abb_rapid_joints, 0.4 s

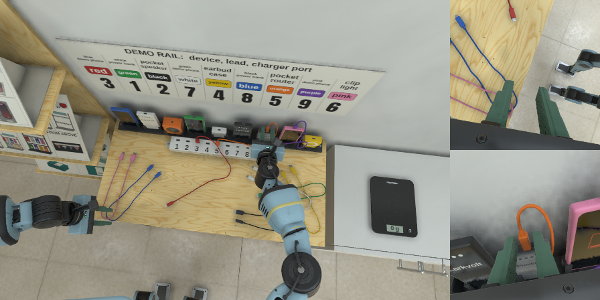R joints 107 38 -109 63 20 -23 -94, 789 -341 127, 90 0 -43, 0 -100 0, 22. L joints 138 52 -124 124 104 -48 -19, 417 159 158, 6 -40 -91, -99 -14 0, 30. Torso joints 446. Base. Camera 388 -232 1123, 30 4 -95, 12 -99 0
T_ROB_R: MoveAbsJ [106.5,37.9,-108.9,63.4,20.1,-23.4,-93.8], vmax, fine, tool0;
T_ROB_R: g_MoveTo 21.8;
T_ROB_L: MoveAbsJ [138.0,51.7,-123.9,124.1,104.4,-47.7,-19.4], vmax, fine, tool0;
T_ROB_L: g_MoveTo 30.4;
Set_torso [446.1];
Set_base [0.0,0.0,0.0];

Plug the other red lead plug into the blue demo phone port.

T_ROB_R: MoveAbsJ [110.8,47.9,-109.3,84.7,23.1,-35.3,-93.7], vmax, fine, tool0;
T_ROB_L: MoveAbsJ [137.9,51.8,-123.9,124.0,104.5,-47.6,-19.6], vmax, fine, tool0;
Set_base [0.2,0.0,0.0];
